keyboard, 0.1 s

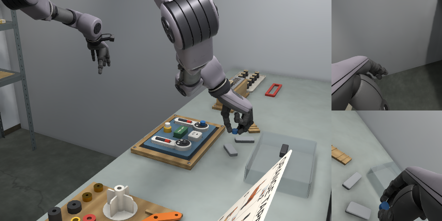R 218 473 959, 0 100 0, 100 0 3, 13, tips 14 31 124, 21 58 126, 5 59 125, -12 41 60, -27 39 54. L -261 435 1457, 0 100 0, -7 0 -100, 96, tips 15 12 123, 26 -105 124, 5 -106 125, -16 -106 122, -40 -102 103. Base. Camera 569, 1 40 92, 100 -1 0

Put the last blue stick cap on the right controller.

R> a10 r4 x13
